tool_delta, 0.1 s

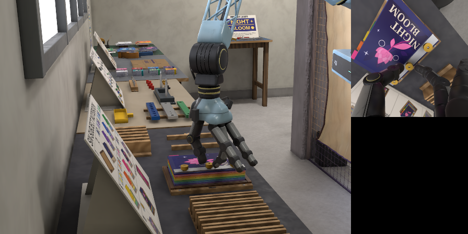R 84 440 1205, 0 100 0, 72 0 -69, 25, tips 0 -26 176, 30 123 158, 0 23 178, -30 125 157. Camera 526, -1 26 97, 100 2 0

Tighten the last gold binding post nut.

R500500502499500449499t500500500i500503497m500501500r500499500
